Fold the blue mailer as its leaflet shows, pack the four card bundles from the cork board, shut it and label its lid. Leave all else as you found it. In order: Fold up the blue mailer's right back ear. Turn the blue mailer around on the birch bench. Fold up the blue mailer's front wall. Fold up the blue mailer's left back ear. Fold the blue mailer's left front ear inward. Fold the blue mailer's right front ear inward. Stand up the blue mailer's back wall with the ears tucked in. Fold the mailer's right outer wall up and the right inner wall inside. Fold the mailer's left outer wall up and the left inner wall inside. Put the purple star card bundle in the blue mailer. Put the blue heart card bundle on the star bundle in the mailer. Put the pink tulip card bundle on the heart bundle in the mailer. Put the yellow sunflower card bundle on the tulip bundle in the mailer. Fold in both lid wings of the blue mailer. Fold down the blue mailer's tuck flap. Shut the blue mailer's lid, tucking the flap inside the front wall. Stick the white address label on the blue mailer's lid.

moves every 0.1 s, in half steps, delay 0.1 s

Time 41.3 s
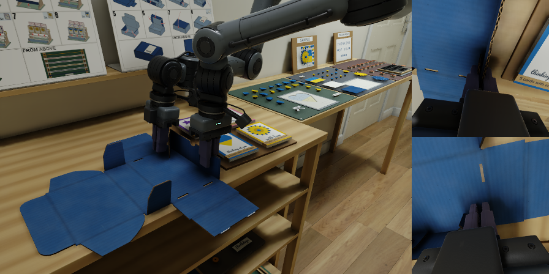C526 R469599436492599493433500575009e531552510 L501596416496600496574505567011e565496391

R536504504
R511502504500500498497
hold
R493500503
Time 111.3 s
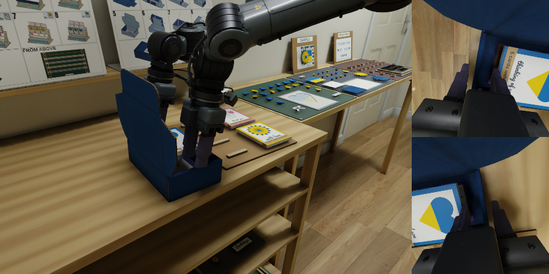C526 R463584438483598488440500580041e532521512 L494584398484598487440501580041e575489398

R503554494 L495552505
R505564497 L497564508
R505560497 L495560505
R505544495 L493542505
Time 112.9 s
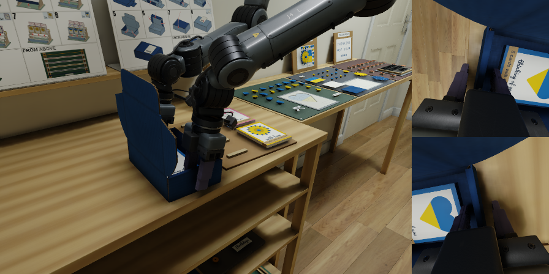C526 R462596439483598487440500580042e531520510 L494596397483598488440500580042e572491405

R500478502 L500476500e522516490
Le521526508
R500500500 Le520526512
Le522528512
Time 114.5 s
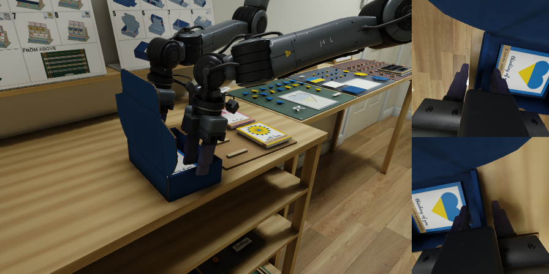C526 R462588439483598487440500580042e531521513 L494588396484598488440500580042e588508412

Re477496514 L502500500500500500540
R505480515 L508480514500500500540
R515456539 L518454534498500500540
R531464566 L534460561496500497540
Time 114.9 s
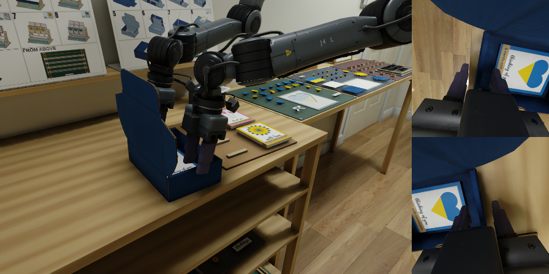C526 R462586440483598487440500580042e528521517 L495586398483598488440500580042e589509412

R539486588 L544484581496500497536
R543498599 L549496592496498497500
R543502599 L549500592496498497500
R542502597 L547498592496500497500
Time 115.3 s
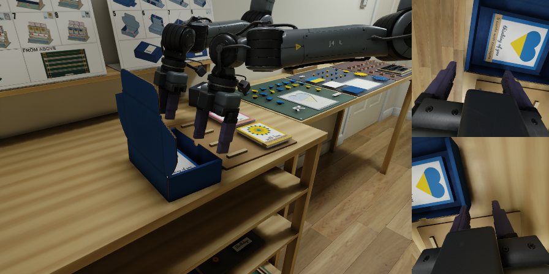C526 R471581458483598487440500580042e542525530 L504580414485598485439503580084e600517418

R542500597 L549498592497500495500
R542502597 L548500594497498495500
R542502597 L547500592496498497500
R542500597 L547498592496500497500
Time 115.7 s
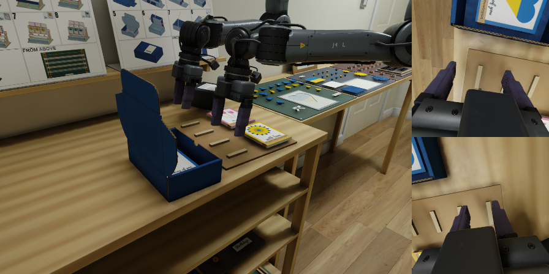C526 R480581480483598487440500580042e560525542 L515580435488598482439507579084e608521424

R544502597 L549498592496500497500
R542510595e576480509 L547506590498498498500
R540520593e565478512 L545520587498498498500
R538540584 L542540583
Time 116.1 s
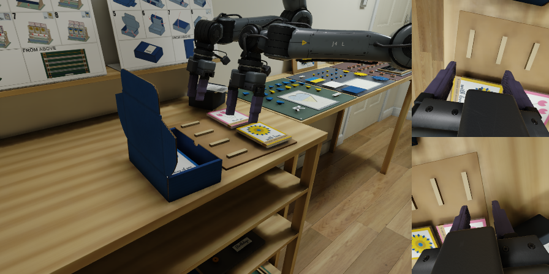C526 R490582501483598487440500580042e579521546 L526580455489597479438510578084e612523427

R535560575 L536558573
R523548551 L524546547
R509518520 L509518518
hold
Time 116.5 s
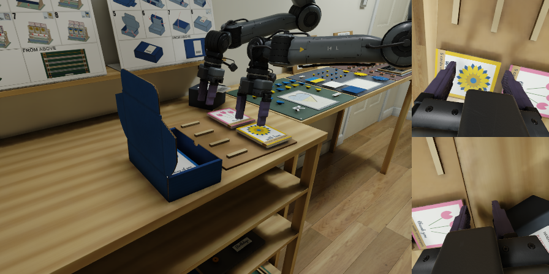C526 R498592517483598487440500580042e586516554 L534590471490597479438511578084e610523429

hold
L500500500
hold
R500504498 L498504500
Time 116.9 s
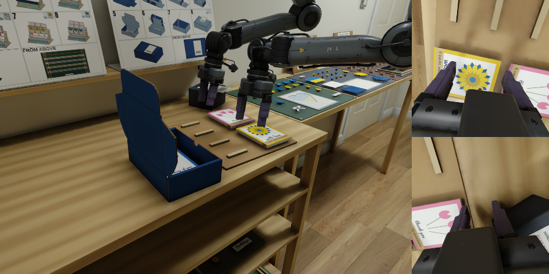C526 R498592517483598487440500580042e587516554 L534590470490597479438511578084e610523429

R500516500 L498516500
R500526500 L498526502
R500530500 L498530502
R502526498 L498526502
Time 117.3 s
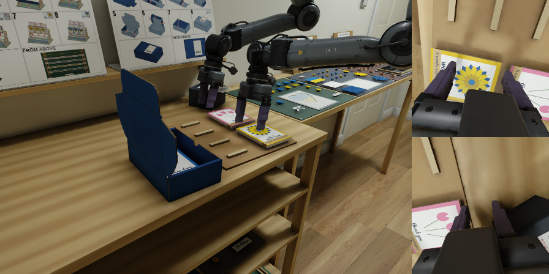C526 R497595517483598487440500580042e585516556 L533594470490597479438511578084e609522429

R508514489500498500500 L495514507
R513504486 L492504511
R508500491 L495500507
L497500506500500500500
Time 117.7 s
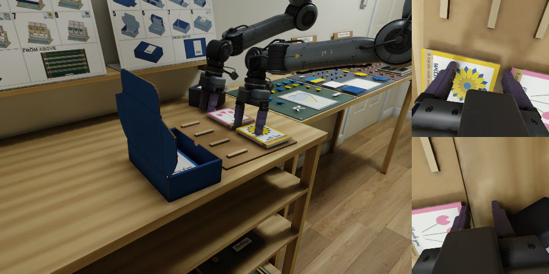C526 R499599516483598488440500580041e584516558 L532597472490597479438511578083e607522430

L497500504
L497500504500500500500
R505498495 L497498504
R505492495 L497492504
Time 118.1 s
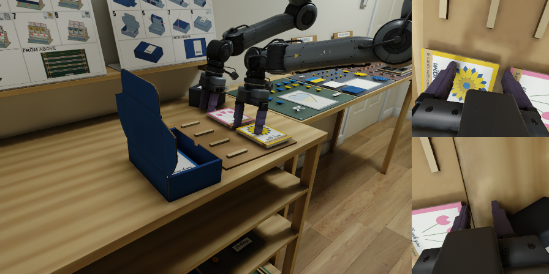C526 R499599516483598488440499580040e584516559 L532597472491597478439512578083e607522431

R503480492 L496480501
R500458488 L492456497
R492444474 L486440485
R478450443 L472446454
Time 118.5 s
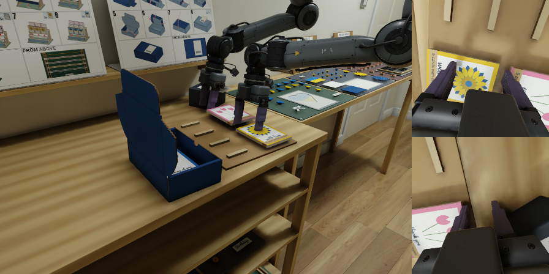C526 R498594515483598488440499580040e586516557 L532593471491597478439512578083e608522430

R464462416 L458460427
R458468405 L450466414
R460474405 L450472416
R462484408 L452482416
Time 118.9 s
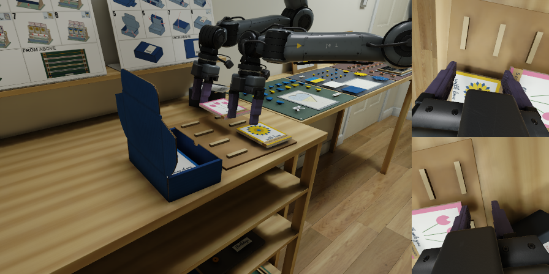C526 R491585500483598488440499580040e577520551 L525583456491597478439512578083e609522428

R460492405 L452490416
R458496405 L452494416e471486481
R458498405 L450496416
R460498403 L450496414
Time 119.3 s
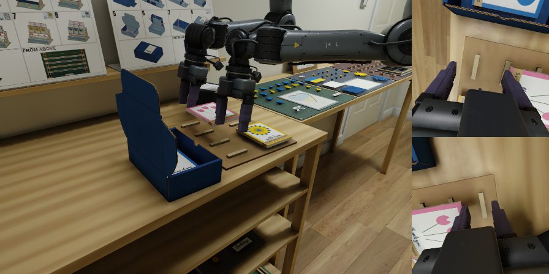C526 R481583481483598488440499580040e560525544 L515581437491597478439512578083e605520424

R462498406 L452496416
R460498405 L452496416
R460498405 L450496416
R460498405 L450496416
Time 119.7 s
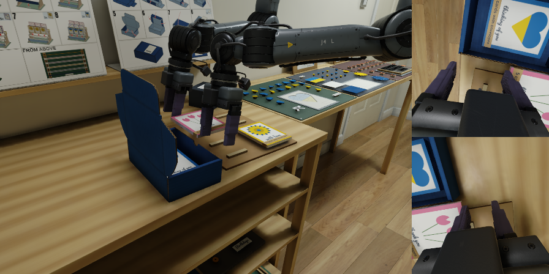C526 R472583462483598488440499580040e544525533 L505581418491597478439512578083e597516419

R460498403 L450496416
R460496403 L450496416
R463498410 L455498423
R474502430 L466502443
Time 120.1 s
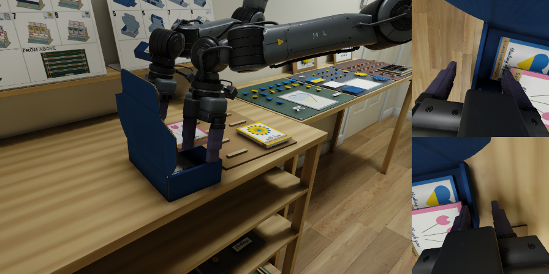C526 R462583443483598488440499580040e529521518 L495581399491597478439512578083e586508413

R486506455 L475504467
R498504477 L486504489
hold
L495498503
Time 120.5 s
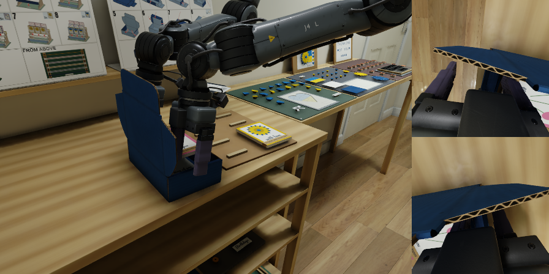C526 R457584433483598488440499580040e523517509 L490582389491597478438512578083e579502410

hold
hold
hold
R505522493 L495520505
R503546492 L495544505
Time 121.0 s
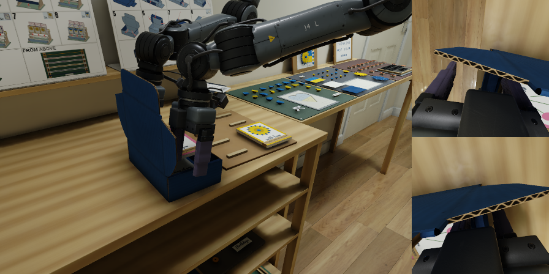C526 R457584433483598488440499580040e523517509 L490583389491597478439512578083e579502410

R505554495 L495552507
R505548495 L495548507
R505536493 L495536505
R505522493 L495520503
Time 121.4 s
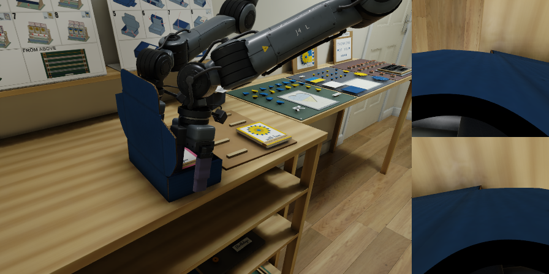C526 R457595433483598488440499580041e521515507 L491593389491597478438512578083e574498414

R500508498 L498508498
R495500503 L503502494
L503500494
hold
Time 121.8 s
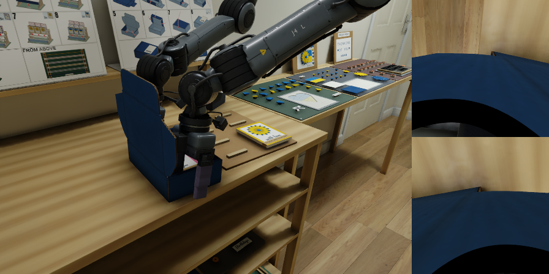C526 R456598434483598487439500580042e520515507 L491596388490597478439511578084e572496414

L500500498
hold
hold
hold
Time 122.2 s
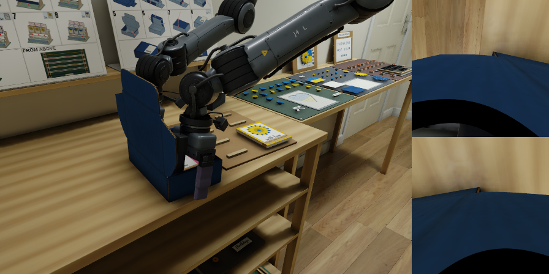C526 R456597434483598487439500579042e520515507 L491596388490597478438511578084e572497414

R498460502 L500462500e523512472
R500424502 L502424502500500500460
R516424513 L518424511502500500460
R539444531 L539444531502500500460
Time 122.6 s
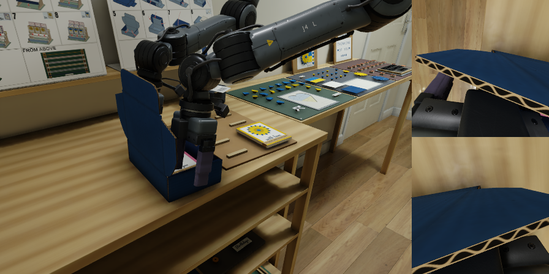C526 R456587434483598487439500579042e522516509 L491585388490597478438511578084e578500409

R562472550 L561470547502500500500
R573492558 L571490559504500501466
R578500563 L576500564504500501500
R580502565 L576502564502500502500
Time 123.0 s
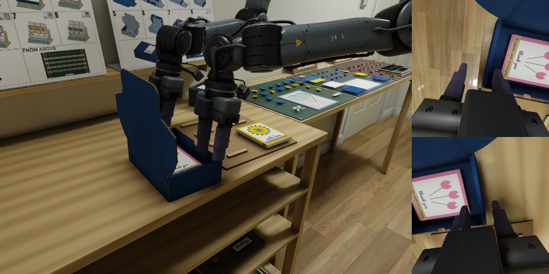C526 R470581445483598487439500580042e534523520 L505580399489597481438508578042e594512410

R578502563 L576504564502502502500
R578502561 L576504564504502501500
R577502560 L576502564504500501500
R577502560 L573502566504500503500
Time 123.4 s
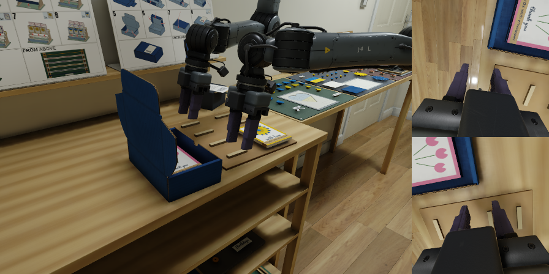C526 R488581459483598487439500580042e548526537 L521580414487598483439506579042e613521417

R578500561 L574504564504502503500
R578500561 L574502564
R577502560 L574502564504500501500
R575502560 L574504564504500503500
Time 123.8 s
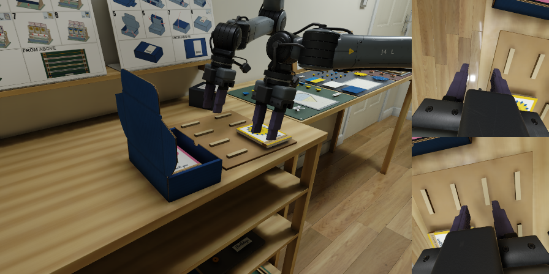C526 R505581472483598487439500580042e557523556 L538580428485598485440503580042e630524421

R575512560 L572514564504500503500
R573524556e464458585 L569526559e535484451
R566542550e447462568 L561544554502502500500e510478433
R557558545e451470544 L555556544
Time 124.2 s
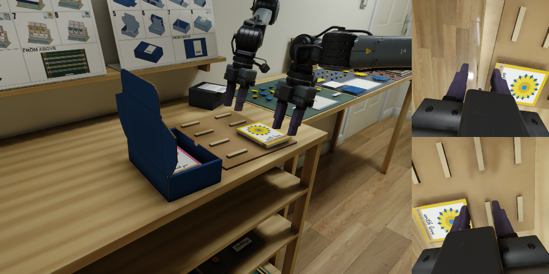C526 R522585485483598487439500580042e554514576 L554585442483598487440500580042e642522415

R537544529e474484522 L538544525
R514516511e493496507 L515518509
Re502502498
L498500500
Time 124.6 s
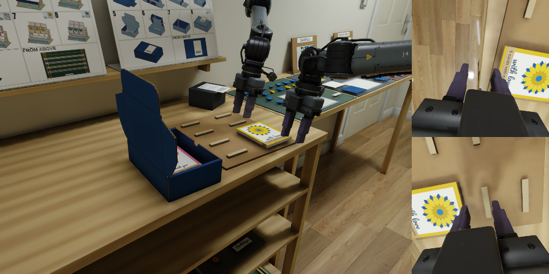C526 R528592490483598487439500580042e547510583 L561592447483598487440500580042e641518404

hold
R500510500 L500512500
R498522500 L500524500500498500500
R498530500 L500530498
